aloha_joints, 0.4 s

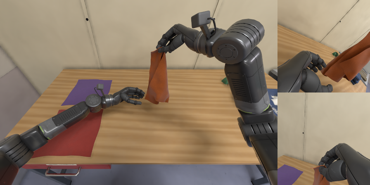R joints 63 30 -26 119 47 -78 58, 514 -80 1217, 35 62 -71, 89 2 46, 0, tips 15 43 123, 21 55 126, 4 54 125, -13 49 122, -27 51 109. L joints 49 37 -62 91 128 -23 11, 507 -8 969, -24 -96 -17, -97 24 0, 48, tips 14 -15 124, 21 -78 126, 4 -78 125, -13 -79 122, -28 -81 109. Torso joints 301. Base. Head 0 41. Camera 94 0 1397, 73 0 -69, 0 -100 0
[0.860, 0.651, -1.082, 1.580, 2.235, -0.394, 0.200, 0.50, 0.014, -0.015, 0.124, 0.021, -0.078, 0.126, 0.004, -0.078, 0.125, -0.013, -0.079, 0.122, -0.028, -0.081, 0.109, 1.103, 0.526, -0.446, 2.073, 0.822, -1.364, 1.008, 0.00, 0.015, 0.043, 0.123, 0.021, 0.055, 0.126, 0.004, 0.054, 0.125, -0.013, 0.049, 0.122, -0.027, 0.051, 0.109, 0.301, 0.000, 0.000, 0.000, 0.001, 0.721]

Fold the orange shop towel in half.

[0.860, 0.651, -1.082, 1.580, 2.235, -0.394, 0.200, 0.50, 0.015, -0.015, 0.124, 0.021, -0.078, 0.126, 0.004, -0.078, 0.125, -0.013, -0.079, 0.122, -0.028, -0.081, 0.109, 1.103, 0.526, -0.446, 2.073, 0.822, -1.364, 1.008, 0.00, 0.016, 0.048, 0.122, 0.021, 0.050, 0.123, 0.004, 0.052, 0.124, -0.013, 0.049, 0.122, -0.027, 0.051, 0.109, 0.301, 0.000, 0.000, 0.000, 0.001, 0.721]
